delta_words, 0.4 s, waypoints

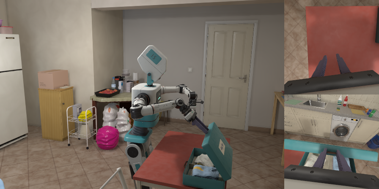R 435 589 1620, 70 66 -26, -35 0 -94, 40. L 468 724 2184, 8 100 -2, -21 -1 -98, 40. Base. Camera 895, 0 21 98, 100 0 0

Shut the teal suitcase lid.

R left 29 down 30 away 11 tipnear 1 tipright 3 close 6 L right 1 tipaway 0 B500500500
